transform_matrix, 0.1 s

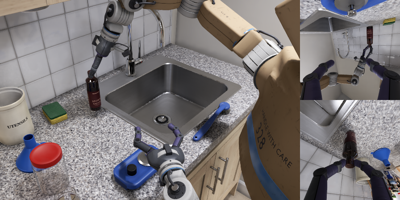R 544 -462 362, 47 -2 -88, 6 100 1, 14, tips 0 -16 145, 0 15 146. L 340 -192 324, 17 -98 -2, 98 17 6, 79, tips 0 48 146, 0 -48 147. Camera 390 399 832, -5 -82 -57, -100 5 1
right matrix: -0.883 0.058 0.466 0.544 0.055 0.998 -0.022 -0.462 -0.466 0.006 -0.885 0.362; gripper: 0.014; thumb: 0.000 -0.016 0.145; index: 0.000 0.015 0.146
left matrix: 0.059 0.983 0.173 0.340 0.028 0.171 -0.985 -0.192 -0.998 0.063 -0.017 0.324; gripper: 0.079; thumb: 0.000 0.048 0.146; index: 0.000 -0.048 0.147

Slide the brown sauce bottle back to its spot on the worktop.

right matrix: -0.858 0.227 0.460 0.575 0.199 0.974 -0.109 -0.487 -0.473 -0.002 -0.881 0.355; gripper: 0.000; thumb: 0.000 0.013 0.128; index: 0.000 -0.027 0.117
left matrix: 0.059 0.983 0.172 0.340 0.028 0.171 -0.985 -0.191 -0.998 0.063 -0.017 0.324; gripper: 0.080; thumb: 0.000 0.049 0.146; index: 0.000 -0.048 0.146
